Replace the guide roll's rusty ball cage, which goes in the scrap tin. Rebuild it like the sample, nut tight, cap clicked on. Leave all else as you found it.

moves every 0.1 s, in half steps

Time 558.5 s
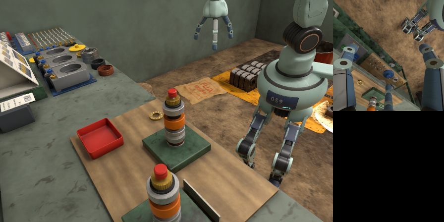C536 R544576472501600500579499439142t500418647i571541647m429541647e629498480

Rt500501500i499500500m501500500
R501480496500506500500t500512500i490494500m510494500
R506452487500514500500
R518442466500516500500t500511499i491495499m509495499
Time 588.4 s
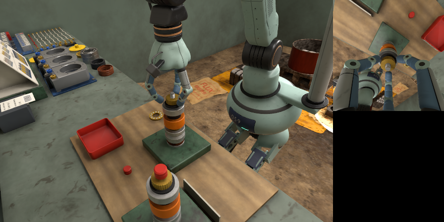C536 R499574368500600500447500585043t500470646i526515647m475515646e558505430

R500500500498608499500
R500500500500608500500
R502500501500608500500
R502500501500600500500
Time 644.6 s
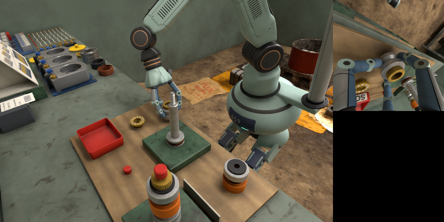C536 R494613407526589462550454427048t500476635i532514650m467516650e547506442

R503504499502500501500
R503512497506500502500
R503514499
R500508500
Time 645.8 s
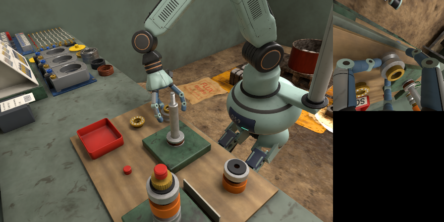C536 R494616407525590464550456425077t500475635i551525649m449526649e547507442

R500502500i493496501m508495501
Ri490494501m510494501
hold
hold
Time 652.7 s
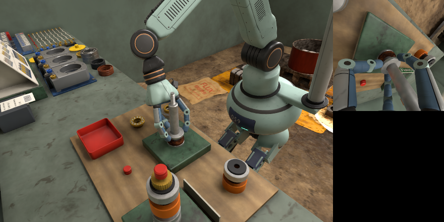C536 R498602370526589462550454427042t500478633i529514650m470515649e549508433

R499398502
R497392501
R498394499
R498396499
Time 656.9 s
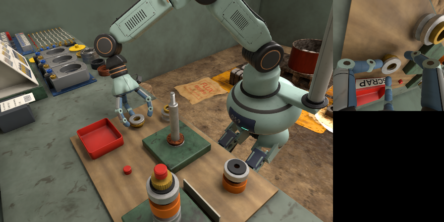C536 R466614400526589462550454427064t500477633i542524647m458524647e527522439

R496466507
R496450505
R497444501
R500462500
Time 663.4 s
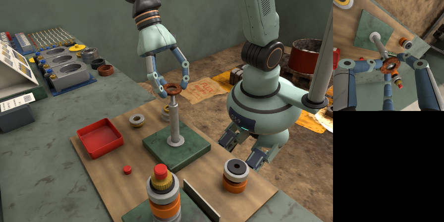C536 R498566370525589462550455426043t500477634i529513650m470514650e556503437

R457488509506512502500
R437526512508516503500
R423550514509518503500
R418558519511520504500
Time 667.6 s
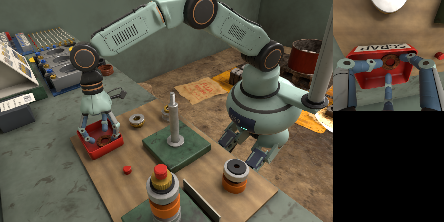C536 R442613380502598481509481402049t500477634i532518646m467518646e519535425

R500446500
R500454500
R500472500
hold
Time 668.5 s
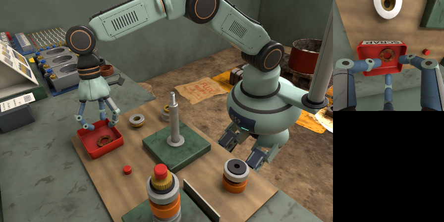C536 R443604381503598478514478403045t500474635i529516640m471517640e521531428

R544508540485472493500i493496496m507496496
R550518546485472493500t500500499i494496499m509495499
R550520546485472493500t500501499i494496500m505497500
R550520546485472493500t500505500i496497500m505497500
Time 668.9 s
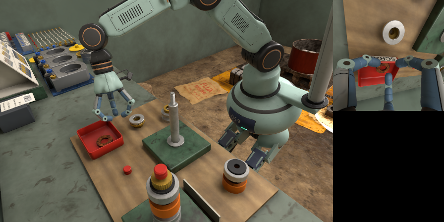C536 R453605389513594469532467411036t500472633i522513633m479512633e526524434

R550520546485472493500t500504500i498499500m501499500
R545516543487474496500t500508497i492496495m509495495
R538514536489476496500t500503500i498499500m502499500
R523508520493486496500t500505497i491495495m509495495
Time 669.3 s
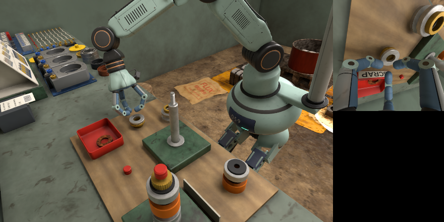C536 R465609399524589462549455425021t500480631i516509630m485509630e528520439

R506504506t500512493i483490488m517490488
R500502500t500502499i497498499m503498499
R500500500t500497503i507504505m493504505
Ri496499504m503500504
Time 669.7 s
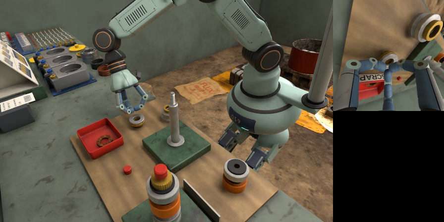C536 R466610400526589462550454427010t500484629i510506628m490505628e528520439

Rt500496503i506504508m493505509
Ri519511509m480512509
Ri523513510m477513510
Ri521512508m479512508
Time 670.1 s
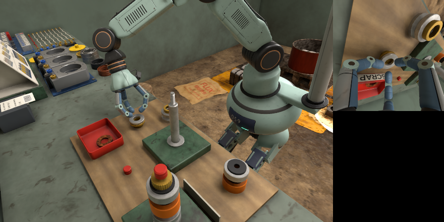C536 R466610400526589462550454427036t500480632i525514639m475514639e528520439

Ri514508505m486508505
Ri510506504m489506504
Ri508504504m493504503
hold
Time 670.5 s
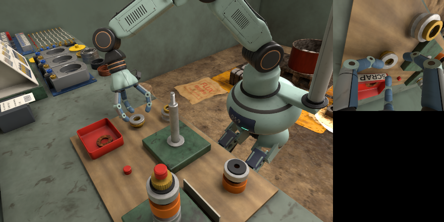C536 R466610400526589462550454426057t500480633i539522645m461522645e528520439

hold
hold
hold
hold
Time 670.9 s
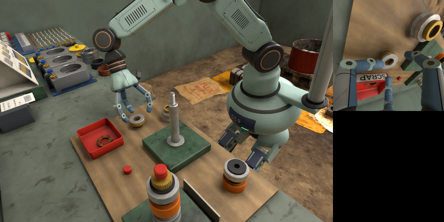C536 R466610400526589462550454426062t500480633i542524647m458524646e528520439

R498522499
R498540499
R501538496
R504524495
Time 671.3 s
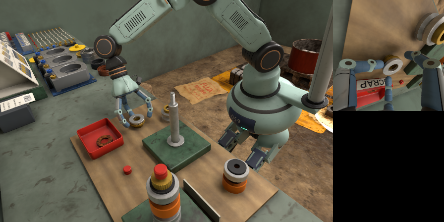C536 R465616399526589462550454427062t500480633i542524647m458524646e526522439

R504512495
hold
R500500500
hold
Ri492496500m509495500
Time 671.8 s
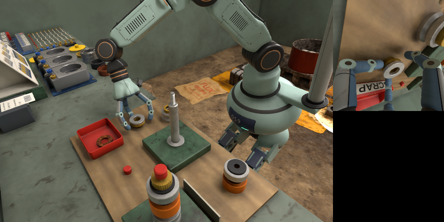C536 R466617399526589462550454426062t500480632i542524647m458524646e526523438

Ri484491500m515492501
Ri484491500m515492501
Ri485491499m514492500
Ri489494499m515491498
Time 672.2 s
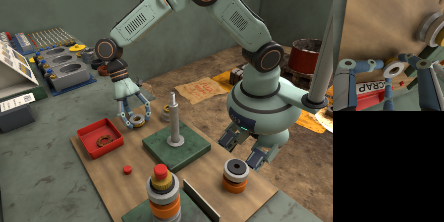C536 R466617399526589462550454427044t500480633i530517648m469517648e526523438

Ri483492498m517490497
Ri483493497m516492497
Rt500502499
Rm517494496
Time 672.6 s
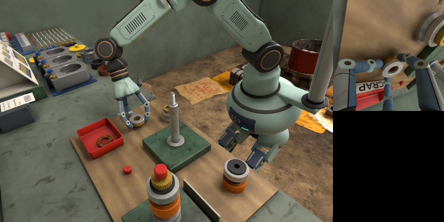C536 R466617399526589461550454427042t500478633i529514649m470515649e526522438

hold
Rm517495496
hold
hold
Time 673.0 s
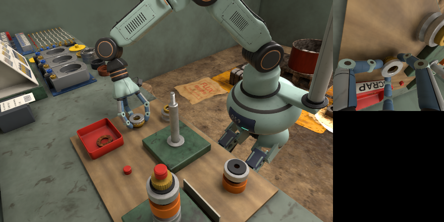C536 R466617399526589461550453427042t500478633i529514649m470515649e526522438

R501480498
R503452497
R506422494
R512402489
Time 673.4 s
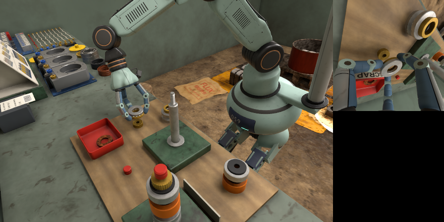C536 R467605398526589462550454426042t500478633i529513649m470515650e529519439

R521392482
R530396474
R539404465
R548410457
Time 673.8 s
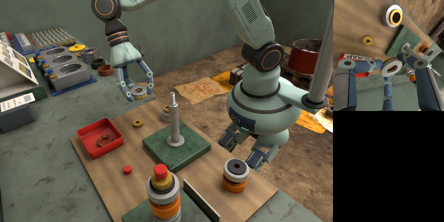C536 R474583392525589462550454426042t500478633i529513649m470515650e539512439

R557420450
R562430443
R568438436
R570450437
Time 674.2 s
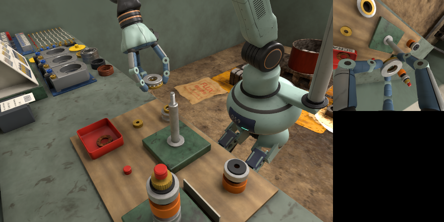C536 R486570381525589462550454426042t500478633i529513649m470515650e550506438

R566462442
R554474453
R534494469
R518510483
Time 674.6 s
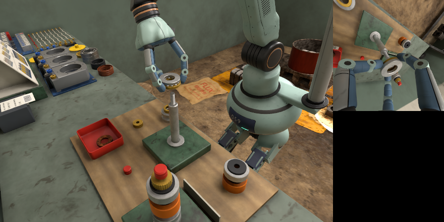C536 R498565370526589462550454426042t500478633i529513649m470515650e556503437

R506510494
hold
hold
hold
R500500500
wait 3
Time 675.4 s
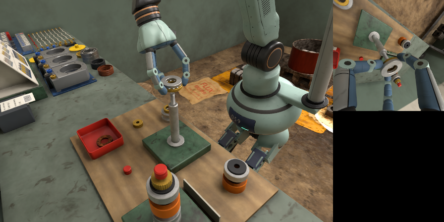C536 R498566370526589462550454426042t500478633i529513649m470515650e557503437

R500520500
R500542500
R501542503
R501528504
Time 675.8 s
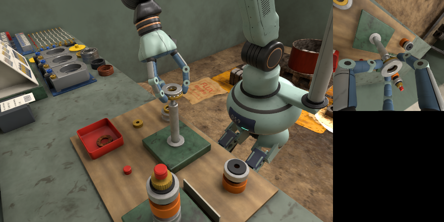C536 R498572370526589462550454426042t500478633i529513649m470515650e556504437

R500516506
R497508508
R498502506
R499502502
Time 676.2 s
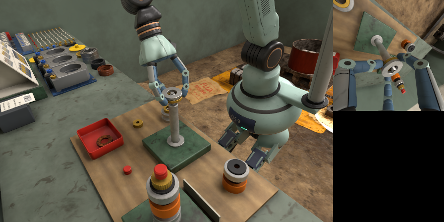C536 R498575371526589462550454426042t500478633i529513649m470515650e556504437

R501504498
R502506494
R503508492
R502512494
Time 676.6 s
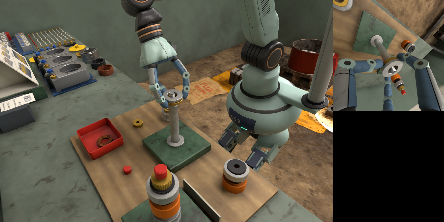C536 R498576370526589462550454426042t500478633i529513649m470515650e556504437

R501518496
R500520500
R500512500
hold
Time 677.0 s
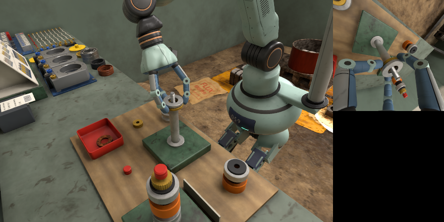C536 R498580369526589462550454426042t500478633i529513649m470515650e555504436

hold
hold
R500516500
R500536500
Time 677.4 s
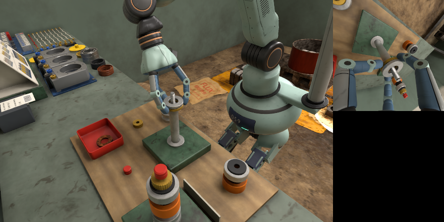C536 R498581369526589462550454426042t500478633i529513649m470515650e555504436

R500556500
R500570500
R499578502
R499578502
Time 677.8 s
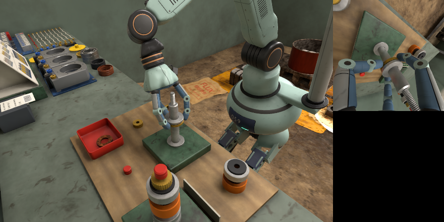C536 R498595369526589462550454427042t500478633i529513649m470515650e551507434

R500574500
R500564500
R502548501
R502528501
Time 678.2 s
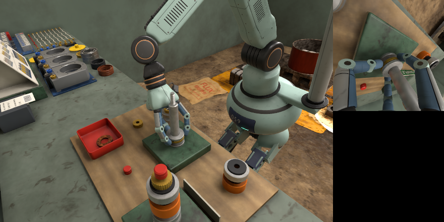C536 R498609369526589462549453427042t500478633i529513649m470515650e546510431

R500512500
R500502500
hold
hold
Ri518510500m483510500
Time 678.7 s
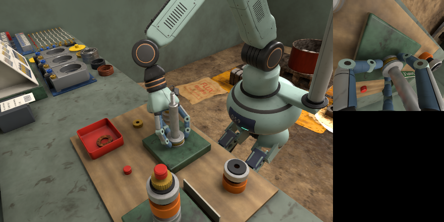C536 R498611369526589462549453427042t500478633i529513649m470515650e546510431

Ri518511500m481511500
Ri519511500m480511500
Ri511506499m489506499
Ri501500500m501499500
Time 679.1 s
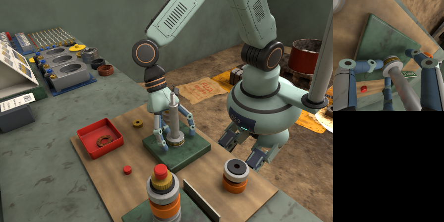C536 R498611370526589462549454426071t500479633i548524649m451526650e546510431

Ri496497500m506496500
Ri495497500m507496500
Ri496498500
hold
hold
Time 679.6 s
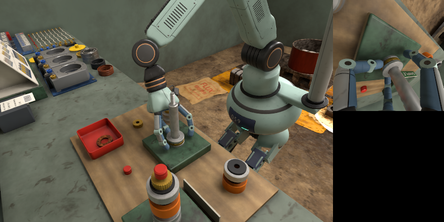C536 R498611370526589462549454426062t500479633i543521649m458522650e546510431

hold
R496488524
R489472551
R488460578i500501499m500501499
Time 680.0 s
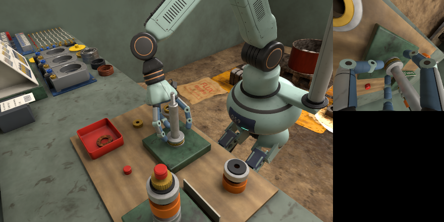C536 R497607377526589461549454426060t500480632i543521650m458522650e547508433

R488454591i500502498m500502498
R488452597
R488456597i500502498m500502498
R488476593
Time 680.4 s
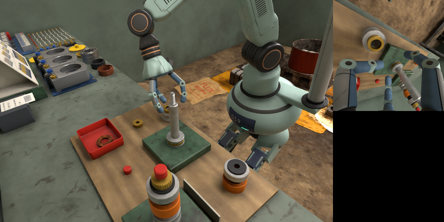C536 R495598395525589461550454427061t500481632i542523648m458523648e553504441

R490502581
R494534555
R497552527i500501500
R499538508502498501500
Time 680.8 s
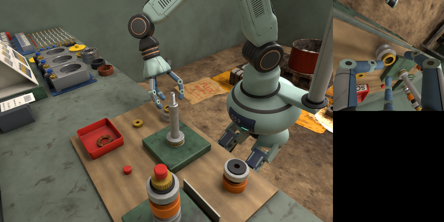C536 R494605408526588461549453427061t500481632i542524647m458524647e551504443

R499514502
hold
hold
hold
R499532502
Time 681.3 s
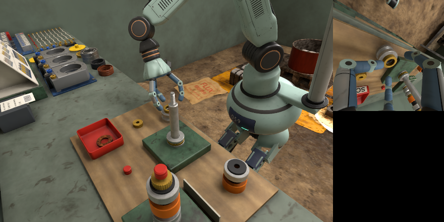C536 R494605408526589462550454427061t500481632i542524647m458524647e551505443

R499562502
R501560498
R504542495
R506522496
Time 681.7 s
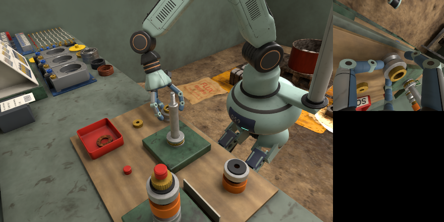C536 R493616408526589462550454427061t500481632i542524647m458524647e545508442

hold
hold
hold
Ri481489500m519489500
Ri482489500
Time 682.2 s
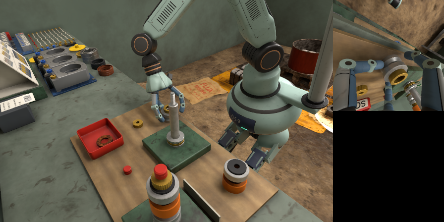C536 R494618407526589462550454427061t500480632i542524647m459524647e545508442

Ri482490499m518490499
Ri485492498m521488496
Ri480490496m522489495
Rm521489495
Rt500502499i480492496m521490495
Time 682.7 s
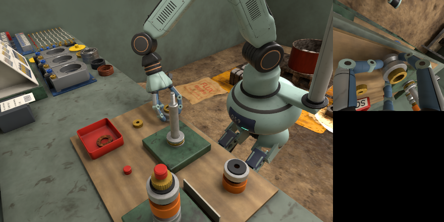C536 R494617407526589462550454427047t500479633i531515649m466518649e545508442

hold
Ri481493495
hold
hold
R500482500
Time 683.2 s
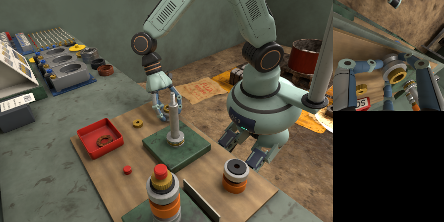C536 R494617407526589462550454427047t500479633i531515650m466517650e545508442

R501458498
R500428494
R501404492
R501396484
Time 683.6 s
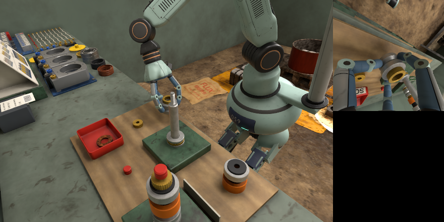C536 R494607406526589462550454427047t500477634i531513650m466516650e552504443

R502398475
R503400465
R504406457
R505410447
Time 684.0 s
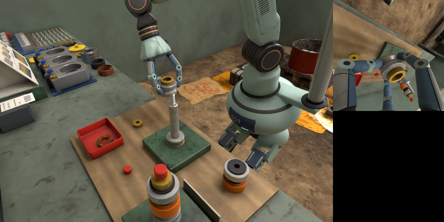C536 R495585400525589463550455426047t500477634i531513650m466515650e559501443

R508416439
R508420433
R508426427
R508436427
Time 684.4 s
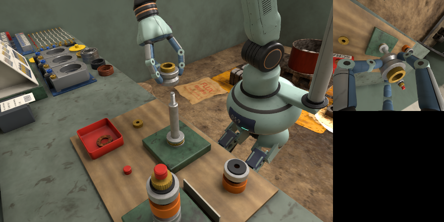C536 R496566385525589463550455426047t500477634i531513650m466515650e560501441

R507448430
R507468443
R506488458
R503510473
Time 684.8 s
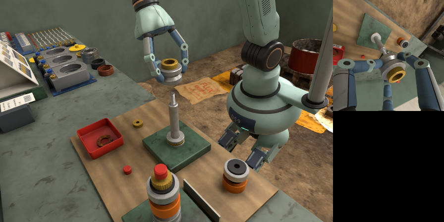C536 R498559372526589463550455426047t500477634i531513650m466515650e557503438

R500524487
R501518496
hold
R499496502498502499500
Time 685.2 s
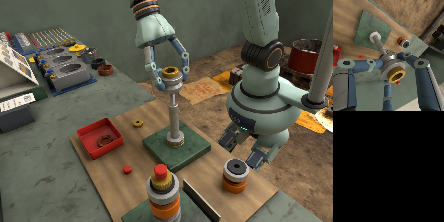C536 R498563370526589463550455426047t500477634i531513650m466515650e556503437

R499496502
hold
hold
R502522501
